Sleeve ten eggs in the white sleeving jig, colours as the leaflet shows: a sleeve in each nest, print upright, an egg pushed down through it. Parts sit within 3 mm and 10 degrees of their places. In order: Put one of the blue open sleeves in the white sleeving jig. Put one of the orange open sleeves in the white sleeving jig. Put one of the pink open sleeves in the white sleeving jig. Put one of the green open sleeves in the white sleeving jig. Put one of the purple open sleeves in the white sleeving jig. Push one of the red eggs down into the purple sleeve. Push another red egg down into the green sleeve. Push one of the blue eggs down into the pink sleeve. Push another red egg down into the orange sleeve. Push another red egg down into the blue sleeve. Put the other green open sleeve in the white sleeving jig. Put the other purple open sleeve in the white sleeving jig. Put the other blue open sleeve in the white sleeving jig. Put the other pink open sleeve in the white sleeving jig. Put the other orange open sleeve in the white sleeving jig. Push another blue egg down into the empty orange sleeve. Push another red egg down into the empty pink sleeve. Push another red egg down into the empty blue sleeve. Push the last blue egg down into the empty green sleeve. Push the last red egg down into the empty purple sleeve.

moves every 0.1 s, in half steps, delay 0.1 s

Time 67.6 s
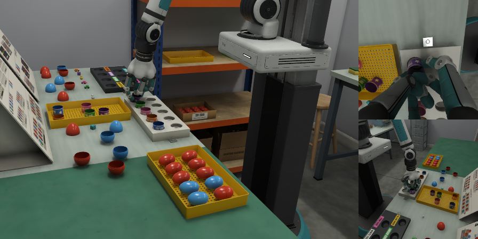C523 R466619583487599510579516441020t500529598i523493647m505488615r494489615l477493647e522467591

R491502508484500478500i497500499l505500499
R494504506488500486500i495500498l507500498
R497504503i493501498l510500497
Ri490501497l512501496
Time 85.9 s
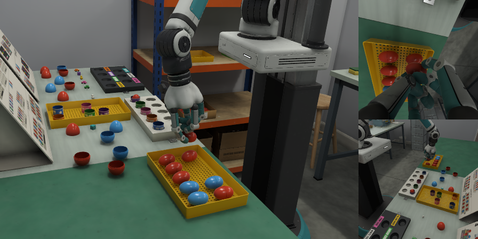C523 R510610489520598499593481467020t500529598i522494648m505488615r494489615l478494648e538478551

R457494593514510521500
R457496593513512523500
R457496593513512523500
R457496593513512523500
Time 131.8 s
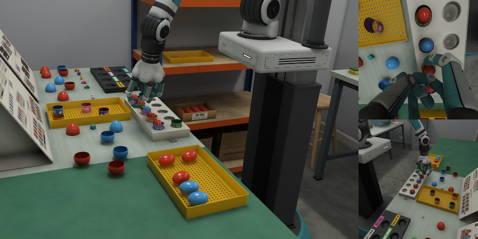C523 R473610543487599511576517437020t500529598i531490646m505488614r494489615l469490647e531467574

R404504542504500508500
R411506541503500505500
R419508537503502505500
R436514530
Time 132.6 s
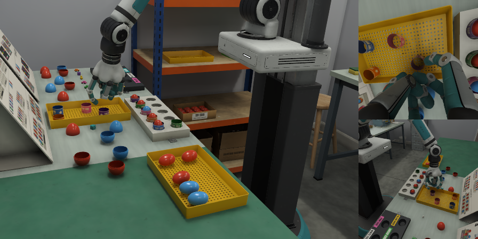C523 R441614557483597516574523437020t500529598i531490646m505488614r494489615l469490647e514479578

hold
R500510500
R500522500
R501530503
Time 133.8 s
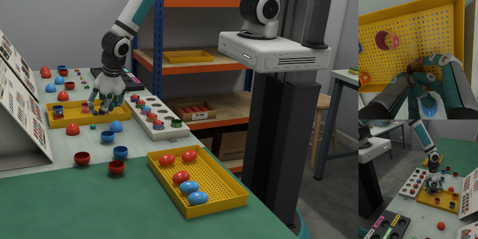C523 R441625556481597516574524437020t500529598i531490646m505488614r494489615l469490647e510485576

Ri491503500l509503500
hold
Rl509503500
hold
Ri494501499l507502499
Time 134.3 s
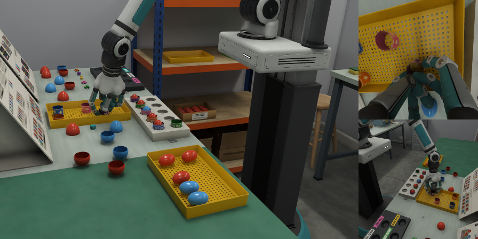C523 R441624557481597516573524437020t500529598i524492647m505488614r494489615l475492647e510485576

Ri492502498l510503497
Ri489502498l512504496
Ri487502496l514504494
Ri485502495l515503493
Ri483501492l514501493
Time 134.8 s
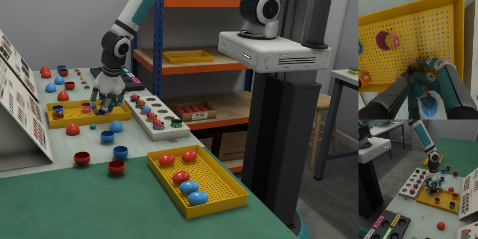C523 R441624557481597516573524437020t500529598i524493649m505488614r494489615l477494648e510484576

hold
hold
R499484502
R502466501
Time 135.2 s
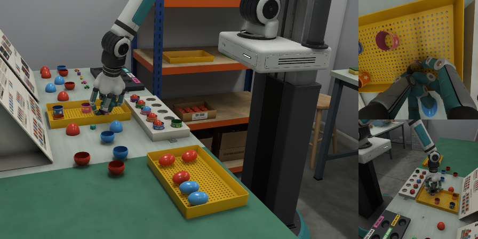C523 R441624557481597516573524437020t500529598i522493648m505488614r494489615l476494648e510485576

R511448499
R524442497503500499500
R551452491508502494500
R575468484514504488500
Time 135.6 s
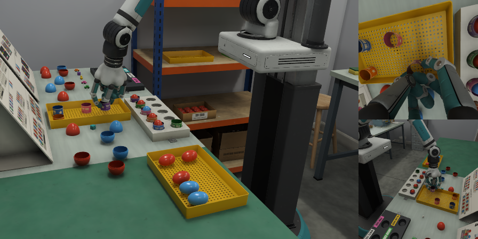C523 R443615556481597516574525437020t500529598i522493648m505488614r494489615l476494648e515478577

R581478482521504482500
R581486482524504478500
R586490482519502485500
R592492482516500495500
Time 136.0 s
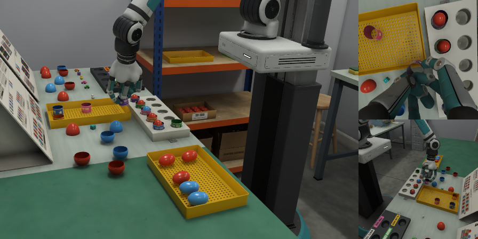C523 R460610552493595530575525438020t500529598i522493648m505488614r494489615l476494648e522475572

R589490485507498511500
R584494487498496525500
R577496489495494530500
R571498489493494529500
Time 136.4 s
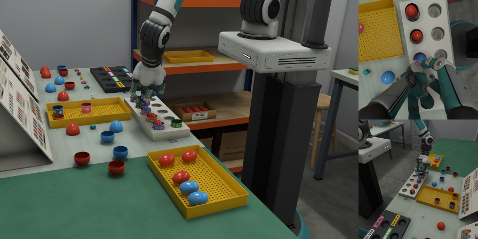C523 R479608549486592535573534441020t500529598i522493648m505488614r494489615l476494648e533469568

R567500488494496525500
R567504488497496522500
R557516491499498515500
R542526495500500506500
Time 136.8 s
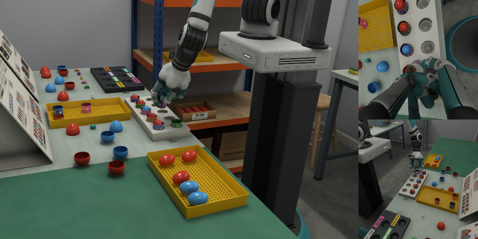C523 R493609545466589531568546443020t500529598i522493648m505488614r494489615l476494648e544464566

R521532499499500502500
R508530502
R501518503
hold
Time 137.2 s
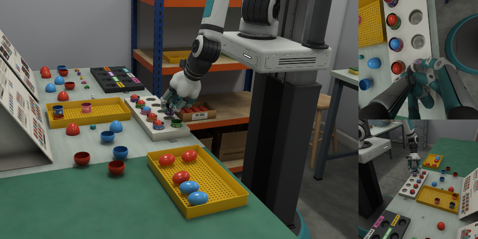C523 R499615544463588531566548443020t500529598i522493648m505488614r494489615l476494648e545467561

hold
hold
R501508504
R503516503502500501500
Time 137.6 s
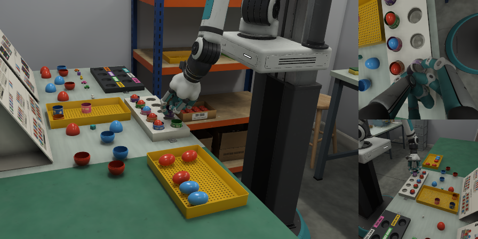C523 R499616544463588531566548443020t500529598i522493648m505488614r494489615l476494648e544468560

R506514500
R507506498
R504502499498500499500
R501502503496500494500
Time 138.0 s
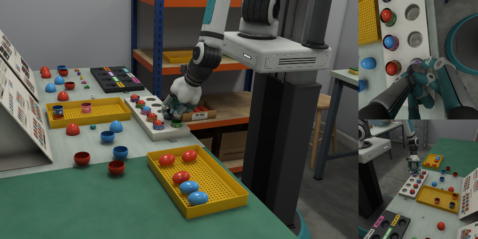C523 R500619544463587532566549443020t500529598i522493648m505488614r494489615l476494648e544470558

R498502508488500486500
R493500508480500477500
R492498510478500476500
R492500510480500479500
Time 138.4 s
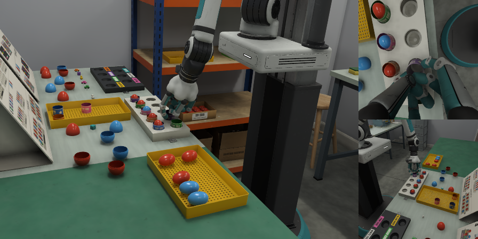C523 R499620545474594523571534439020t500529598i522493648m505488614r494489615l476493648e541468562

R494502506487500487500
R497502503
hold
hold
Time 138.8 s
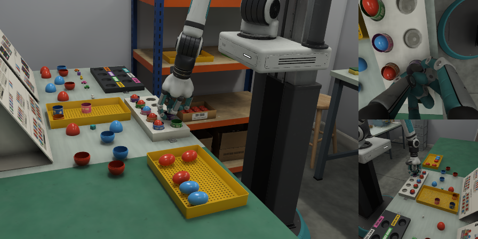C523 R498620545482597516574524437020t500529598i522493648m505488614r494489615l476494648e538467567

hold
Ri510497500l493498500
Ri508497499l491497499
Ri508497499
Ri508498500l493497500
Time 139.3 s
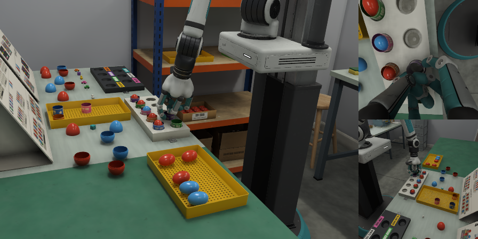C523 R498620545482597516574524437020t500529598i526491647m505488614r494489615l472492647e538467567

Ri503499500l499499500
Ri501500500l501499500
Rl502500500
hold
Ri499500500
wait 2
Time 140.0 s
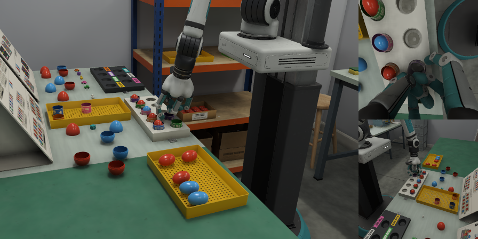C523 R498620545482597516574524437020t500529598i531490647m505488614r494489615l468490647e538467567

R501482503
R497464503
R479456506500498500500
R455458509500494500500
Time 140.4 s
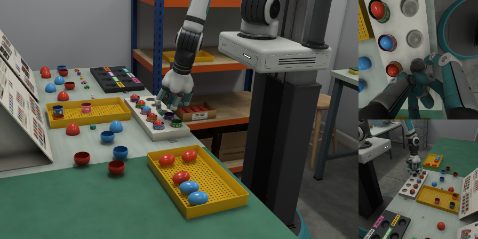C523 R497615546481597515574524437020t500529598i531490647m505488614r494489615l469490647e540464569

R429470513501490503500
R412482513501488503500
R403490515501486503500
R400494516501484504500
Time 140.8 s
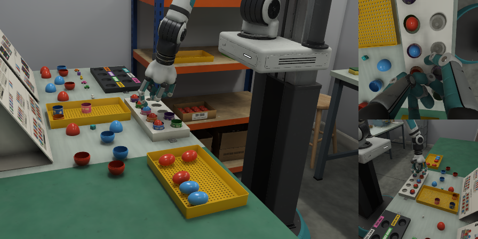C523 R481610548480597515578525443020t500529598i531490647m505488614r494489615l469490647e537463574

R400496516501484504500
R400496516501482504500
R400498516501482504500
R400498516500482506500
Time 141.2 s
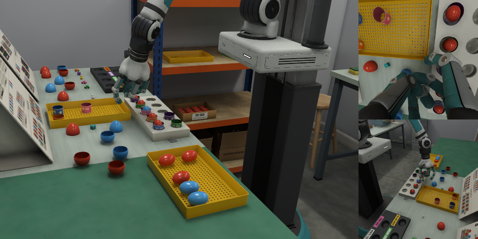C523 R458610551476596512584527454020t500529598i531490647m505488614r494489615l469490647e528468577

R401498514502482507500
R401498514503482505500
R402500517503484505500
R402500517502484507500
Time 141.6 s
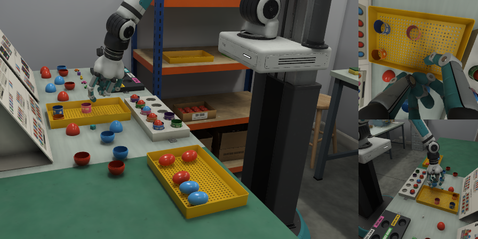C523 R436610553471595510589530466020t500529598i531490647m505488614r494489615l469490647e518475578

R402500517500484506500
R402500517501484504500
R409504515503488505500
R418508511503490505500
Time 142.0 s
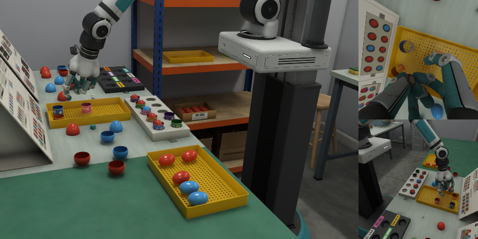C523 R414610557468594508591533477020t500529598i531490647m505488614r494489615l469490647e508484581

R436512511501492504500
R455516509499494504500
R477510505499496502500
hold
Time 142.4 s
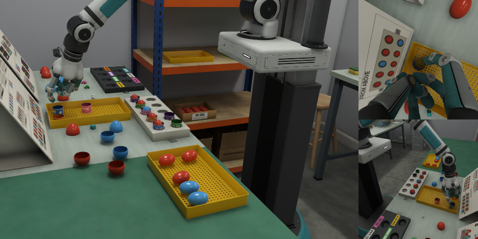C523 R401614558465594507592535482020t500529598i531490647m505488614r494489615l469490647e501494581

hold
hold
R501510503
R501524503
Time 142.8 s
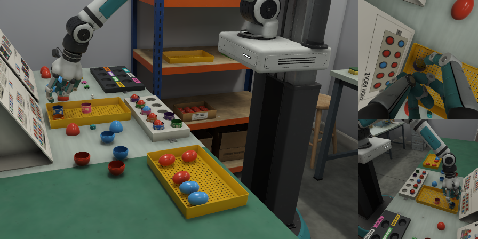C523 R401614558465593507592536483020t500529598i531490647m505488614r494489615l469490647e501495582

R503532503
R504532501
R502528501
R502522501499500502500
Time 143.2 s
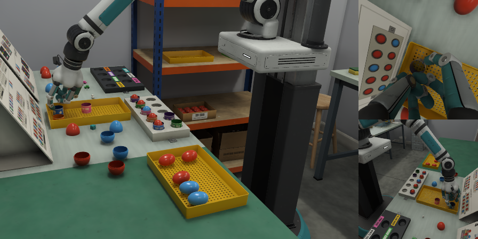C523 R401621558465594507592535482020t500529598i531490647m505488614r494489615l469490647e499498581

R501514503
R501506503
R501502503
hold
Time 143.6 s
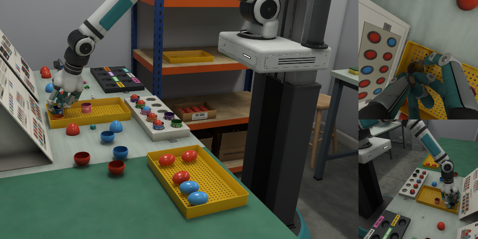C523 R401624558465593507592536482020t500529598i531490647m505488614r494489615l469490647e498501581

hold
hold
Ri490503500l510503500
hold
hold
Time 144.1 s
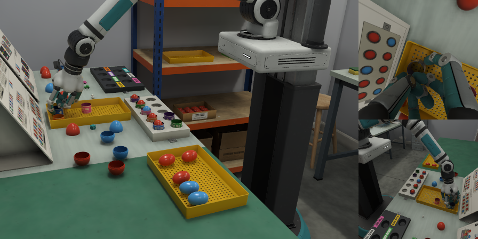C523 R401624558464593507592536482020t500529598i530490647m505488614r494489615l470491647e498501581

Rl505501499
Ri493502498l507501498
Ri491503497l510502496
Ri488504495l513502495
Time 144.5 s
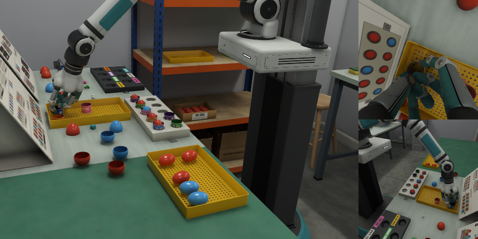C523 R401624558464593507592536482020t500529598i524492648m505488614r494489615l476493648e498501581

Ri487504494l515502493
Ri485504492l517502492
Ri484502492l517501492
hold
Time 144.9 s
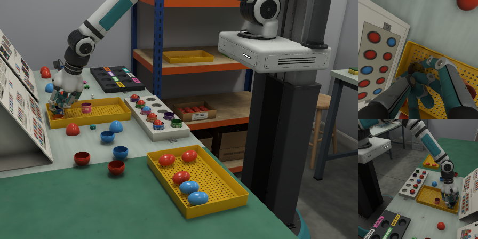C523 R401624558464593507592536482020t500529598i524494648m505488614r494489615l477494647e498501581

hold
R501480503
R501460503
R506438502500502500500
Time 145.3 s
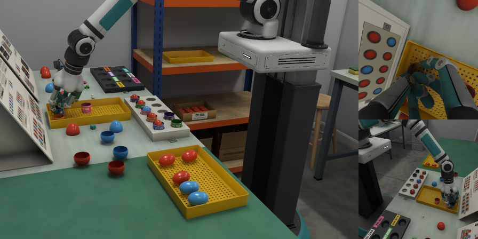C523 R401623558465593507592536483020t500529598i523495647m505488614r494489615l477493647e499500581

R516428501502506501500
R544428502503510503500
R573442503503512503500
R592464501505514504500
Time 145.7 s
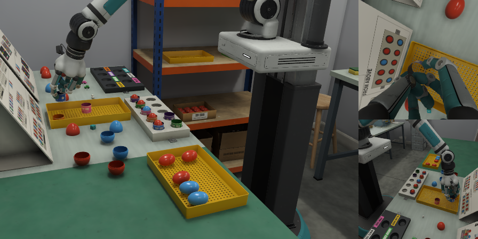C523 R406609558464593509590537479020t500529598i523495647m505488614r494489615l477493647e505489581

R602484502504516506500
R607494501504518506500
R609496502504518506500
R608498504504518506500
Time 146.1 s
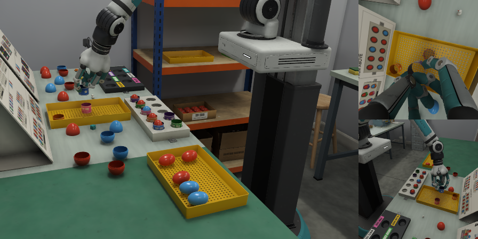C523 R427604558461591516586542470020t500529598i523495647m505488614r494489615l477493647e517475580

R606498503504518506500
R606496503506520508500
R607496501506520508500
R607496501504518508500
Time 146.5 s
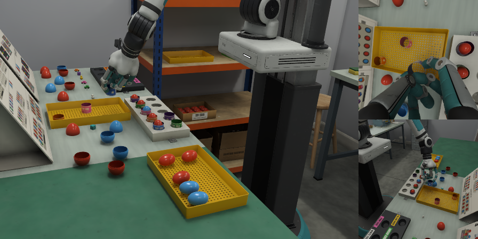C523 R450603559459588525578548460020t500529598i523495647m505488614r494489615l477493647e528467577

R606498503504518508500
R606498503504516508500
R604500502504516508500
R598508502502514507500
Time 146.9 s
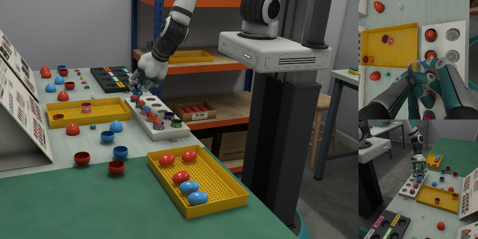C523 R473603559456584533569554453020t500529598i523495647m505488614r494489615l477493647e539463574

R585520503503512505500
R558536504501508503500
R533548502501506503500
R514546502
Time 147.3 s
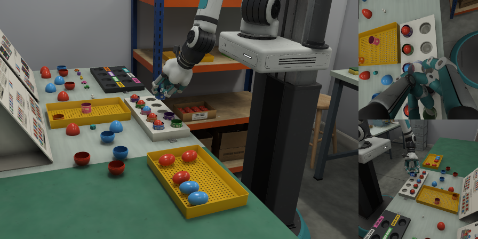C523 R491607559455581538562559448020t500529598i523495647m505488614r494489615l477493647e544463568

R506536502
R501520503
R501506503
hold
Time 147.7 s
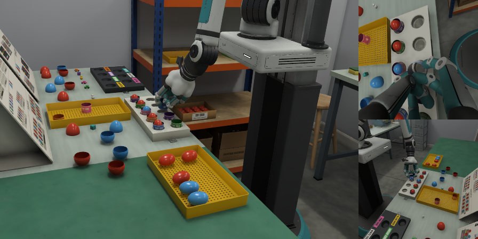C523 R493615559455581539561559447020t500529598i523495647m505488614r494489615l477493647e541468562

hold
R499508502498500499500
R500516500
R503512499
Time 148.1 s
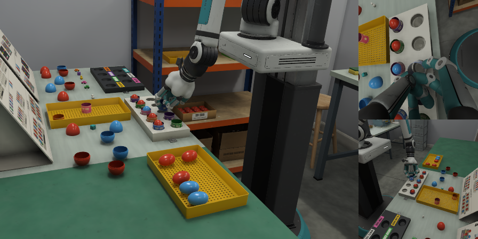C523 R493617559456581538561559447020t500529598i523495647m505488614r494489615l477493647e540469561

R508504496
R504502499498500499500
R501504503495500496500
R496502507488500486500
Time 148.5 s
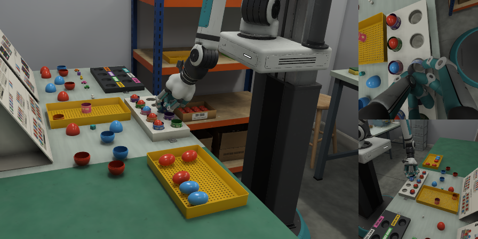C523 R494618558456582538562558446020t500529598i524494647m505488614r494489615l477493647e540470560

R493498508480500477500
R492498512478500476500
R492500510482500479500
R496502507487500487500
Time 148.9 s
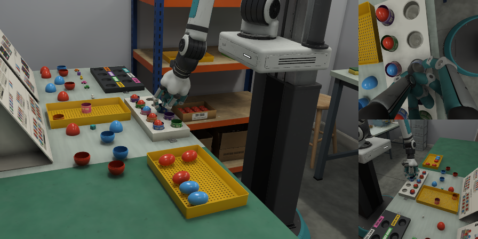C523 R492619560469592526569540440020t500529598i524494647m505488614r494489615l477493647e537467568

R499502504
hold
R501500503
hold
